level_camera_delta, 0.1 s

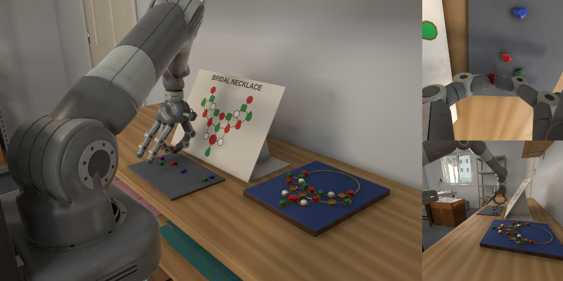R -136 481 1162, -5 100 -4, -76 -7 -65, 6, tips 0 -17 158, 30 115 165, 0 12 161, -30 115 165. Camera 1324, -1 36 93, 100 3 0

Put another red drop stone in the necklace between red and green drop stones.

R535500456500525500494t500502499i500499501m500496498r500499501
